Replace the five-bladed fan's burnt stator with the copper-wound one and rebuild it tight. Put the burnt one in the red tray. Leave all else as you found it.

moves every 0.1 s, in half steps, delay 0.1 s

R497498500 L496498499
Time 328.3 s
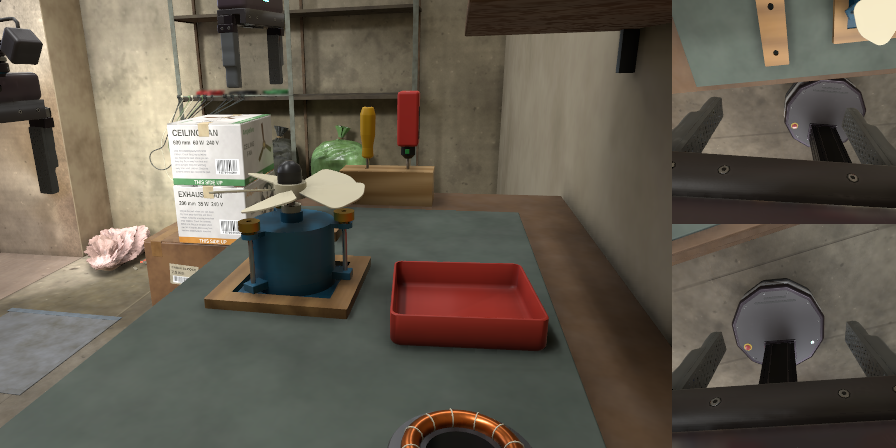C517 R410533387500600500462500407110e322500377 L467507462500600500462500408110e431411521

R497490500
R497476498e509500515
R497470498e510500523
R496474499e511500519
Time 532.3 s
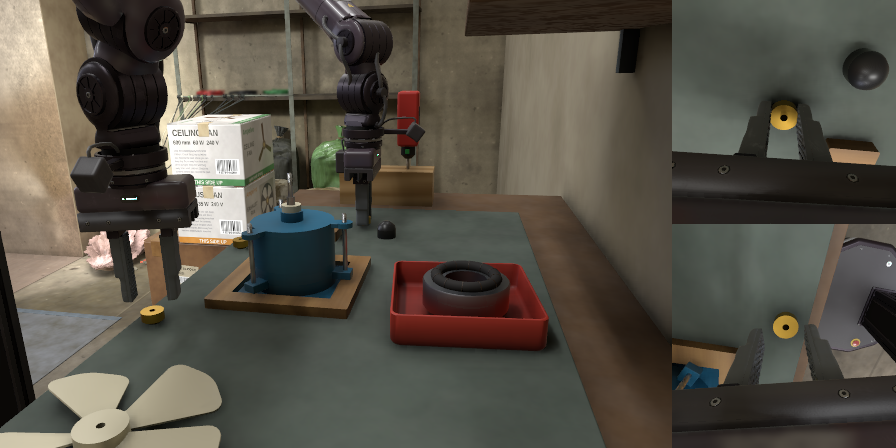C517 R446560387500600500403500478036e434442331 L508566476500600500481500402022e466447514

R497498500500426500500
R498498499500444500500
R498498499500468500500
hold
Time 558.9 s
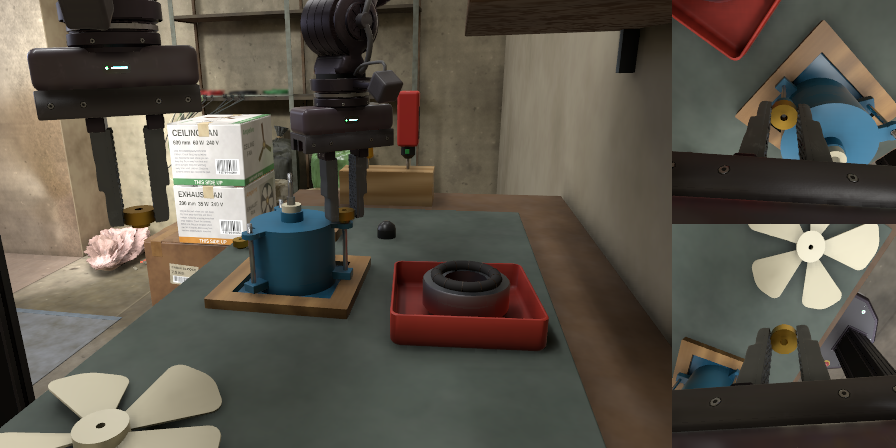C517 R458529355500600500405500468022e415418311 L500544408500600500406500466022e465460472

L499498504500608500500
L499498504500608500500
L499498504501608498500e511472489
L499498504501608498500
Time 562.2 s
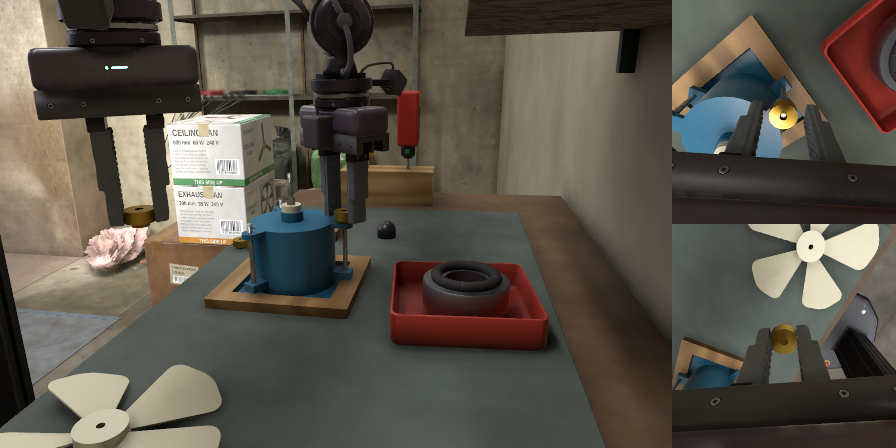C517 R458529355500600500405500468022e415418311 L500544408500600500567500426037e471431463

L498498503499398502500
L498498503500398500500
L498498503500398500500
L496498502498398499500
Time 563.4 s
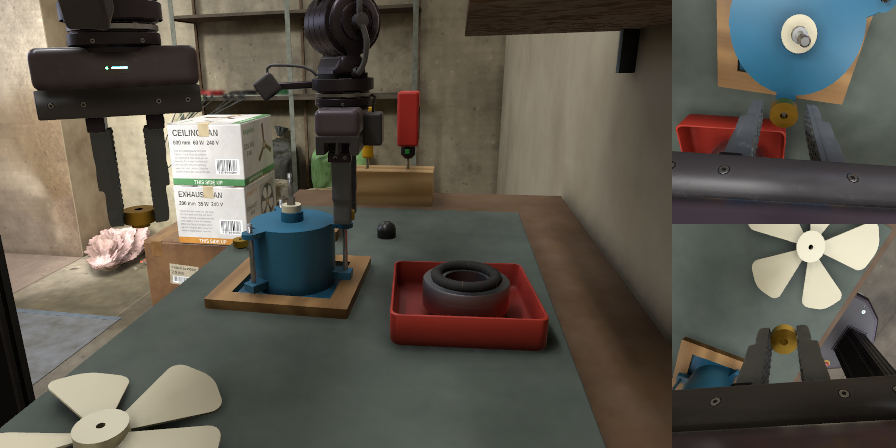C517 R458529355500600500405500468022e415418311 L500544408500600500504500600037e469449470

L498498503501400498500
L498498503501418498500
L496496502498440499500
L496484502498460499500e503494500
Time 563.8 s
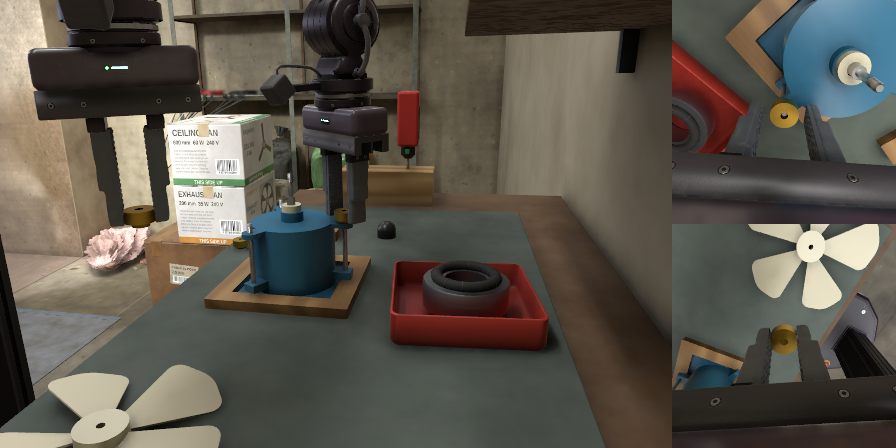C517 R458529355500600500405500468022e415418311 L500544408500600500437500577037e468454472

L496472505500472500500e507480501
L486468515500474500500e510480516
R499498507500498500500 L475474526500472500500e511484534
R504500524500490500500 L463484537500468500500e511486544
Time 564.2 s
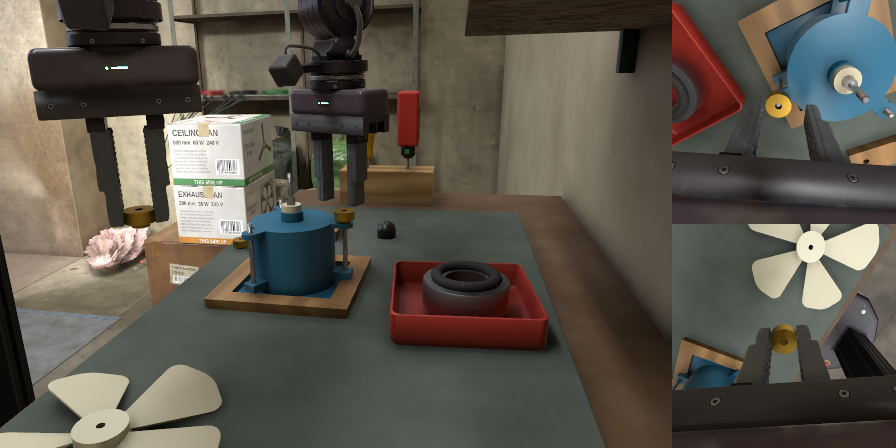C517 R459529355500600500405500467022e415418312 L497538411501600500421500561037e470450477

R511502544500482500500 L458492544499464502500e510484546
R518504568500474500500 L454500545499464502500e507484546
R523506581500468500500 L457504545500464500500e505482542
R523508584500466500500 L455508544500462500500e503482538
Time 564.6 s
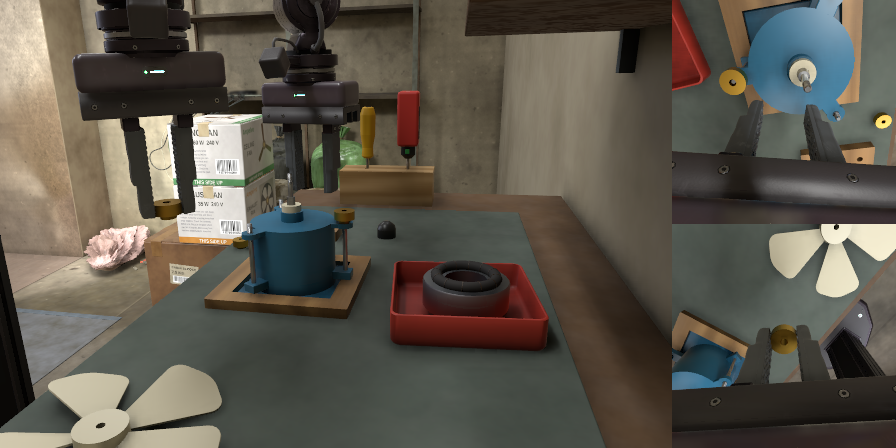C517 R462530366500600500412500453022e422418317 L489538419501600500409501541037e471447486

R523508584501466498500 L455508541500462500500e502482537
R522508586501466498500 L454510543499464502500e497496536
R520508584500466500500 L455512541499464502500
R521506577500468500500 L457514542500464500500
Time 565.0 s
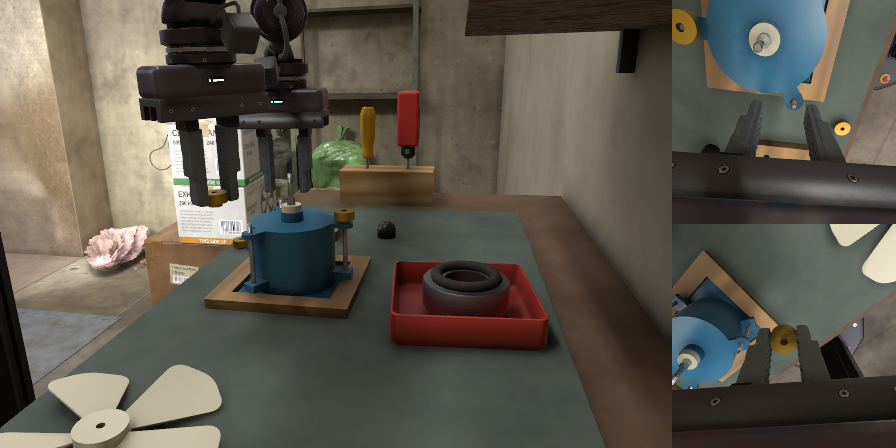C517 R468533387500600500430500429022e439421334 L478541429500600500400500509037e471445498

R518504568500472500500 L458516541502464501500
R512504550501480498500 L458518541502464501500
R507502531501486498500 L458520538500464500500
R502500514 L457524535500462500500
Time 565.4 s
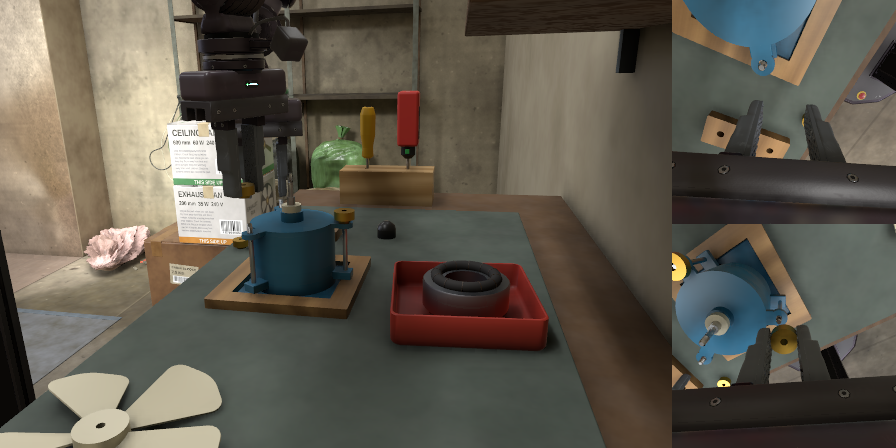C517 R472534399500600500443500418022e444422344 L470545439500600500402500481037e467449507

L460526535500462500500
R498498499500500500500 L461532533500464500500
L465536531500466500500
L473538525500468500500
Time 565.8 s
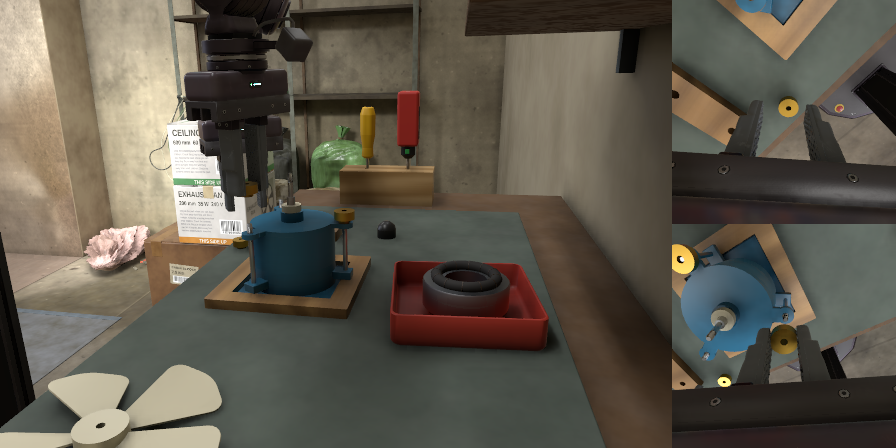C517 R472534399500600500443500418022e445422344 L462551445500600500410500457037e464453513

L481538518500470500500
L487532510500478500500
L493522502500484500500
R496500499 L498512499
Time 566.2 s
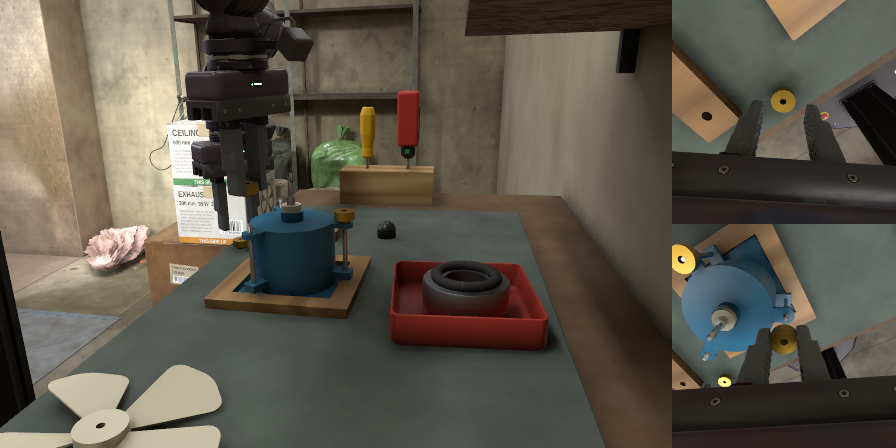C517 R472534400500600500443500418022e445422344 L459559449500600500421500439037e459458516

L498502499
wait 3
R498498499
hold
R498498496 L498498496
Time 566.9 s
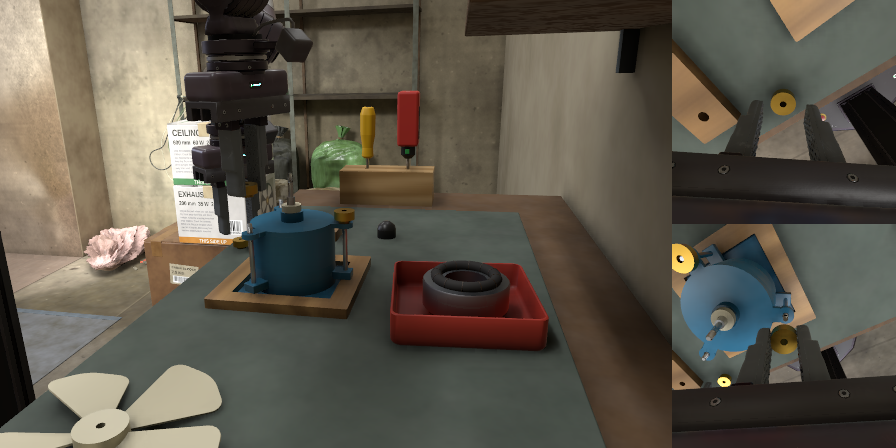C517 R472534400500600500443500418022e445422344 L459560449500600500421500438037e459458516

hold
hold
hold
R498514499498498499500 L499512502
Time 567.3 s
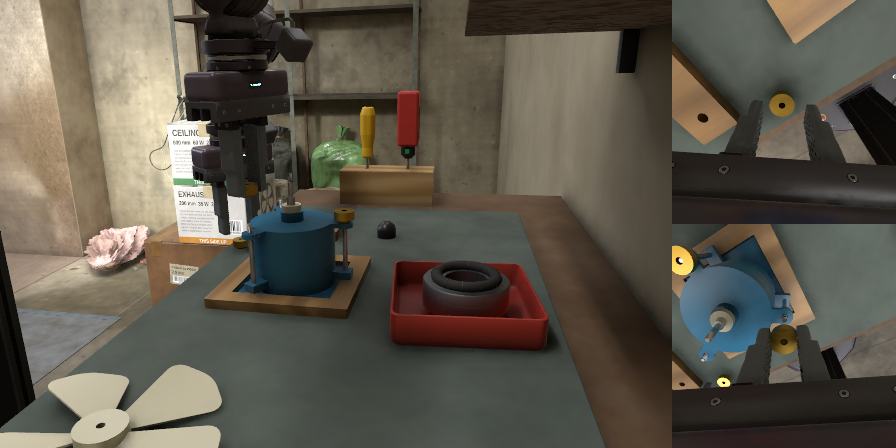C517 R472534399500600500443500418022e445422344 L459560449500600500421500438037e459458516

R498530499498496499500 L499526502
R497532500 L499526502
R498524499 L500518500500500500463
R497518498 L497510500
